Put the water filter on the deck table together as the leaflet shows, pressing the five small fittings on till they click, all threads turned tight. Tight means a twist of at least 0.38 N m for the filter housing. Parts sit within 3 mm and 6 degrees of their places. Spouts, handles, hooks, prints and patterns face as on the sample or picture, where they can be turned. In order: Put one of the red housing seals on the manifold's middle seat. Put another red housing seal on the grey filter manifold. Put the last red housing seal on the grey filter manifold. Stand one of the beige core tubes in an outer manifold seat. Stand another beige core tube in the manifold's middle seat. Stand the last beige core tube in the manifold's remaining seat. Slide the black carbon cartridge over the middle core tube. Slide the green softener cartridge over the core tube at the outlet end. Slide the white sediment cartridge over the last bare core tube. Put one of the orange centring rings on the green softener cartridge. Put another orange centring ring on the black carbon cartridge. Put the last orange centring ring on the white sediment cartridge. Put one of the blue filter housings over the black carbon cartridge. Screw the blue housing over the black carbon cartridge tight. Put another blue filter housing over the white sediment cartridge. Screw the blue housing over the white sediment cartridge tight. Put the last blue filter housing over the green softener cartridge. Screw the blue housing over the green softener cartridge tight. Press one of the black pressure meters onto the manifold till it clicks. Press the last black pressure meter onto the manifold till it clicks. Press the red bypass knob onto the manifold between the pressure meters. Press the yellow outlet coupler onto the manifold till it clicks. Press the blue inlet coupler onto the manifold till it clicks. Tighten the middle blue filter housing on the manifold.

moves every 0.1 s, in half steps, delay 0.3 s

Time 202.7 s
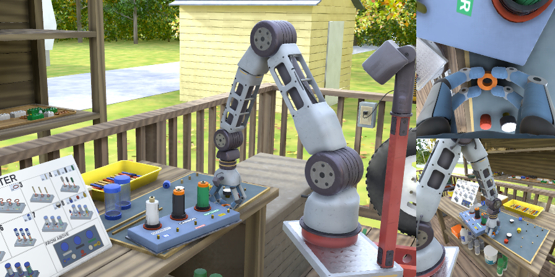C514 R517665658500600500412500547010t519491632i518517631m482517631r482484630e548517629

R497460497
R490438491
R484424485
R478408477
R471398470
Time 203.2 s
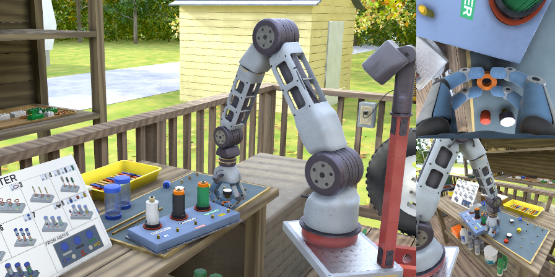C514 R517661658500600500412500547008t519491631i518515630m482516631r482486630e550515626

R464400462
R453412454
R437446439
R422476426
R416496418
